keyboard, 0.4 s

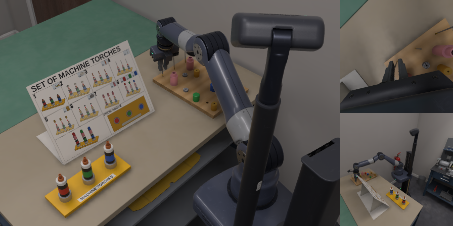R -30 1081 1474, -9 98 19, 90 0 43, 13. Base. Camera 1147, 0 67 74, 100 0 0

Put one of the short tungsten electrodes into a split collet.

> x13
